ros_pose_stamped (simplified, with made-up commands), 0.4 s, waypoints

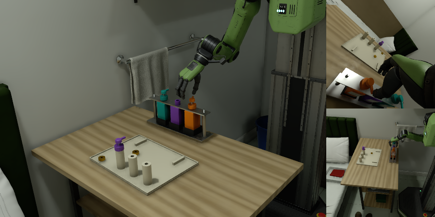R 377 -293 952, -3 -22 -98, 98 -21 1, 51, tips 15 14 125, 24 79 125, 7 79 125, -10 40 66. Base. Camera 1509 585 1505, -68 -62 -40, -65 75 -5
pose: {position: {x: 0.3769, y: -0.2930, z: 0.9523}, orientation: {x: 0.773, y: 0.624, z: -0.082, w: 0.074}}
gripper: {position: 0.0508}
thumb: {thumb_x: 0.0145, thumb_y: 0.0135, thumb_z: 0.1249}
index: {index_x: 0.0243, index_y: 0.0790, index_z: 0.1253}
middle: {middle_x: 0.0067, middle_y: 0.0795, middle_z: 0.1251}
ring: {ring_x: -0.0100, ring_y: 0.0405, ring_z: 0.0658}
base: {forward: 0.0000, left: 0.0000, turn_left: 0.000}

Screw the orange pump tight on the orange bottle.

pose: {position: {x: 0.3699, y: -0.2754, z: 0.9530}, orientation: {x: 0.681, y: 0.714, z: -0.114, w: 0.119}}
gripper: {position: 0.0505}
thumb: {thumb_x: 0.0147, thumb_y: 0.0138, thumb_z: 0.1248}
middle: {middle_x: 0.0067, middle_y: 0.0794, middle_z: 0.1251}
ring: {ring_x: -0.0101, ring_y: 0.0409, ring_z: 0.0655}
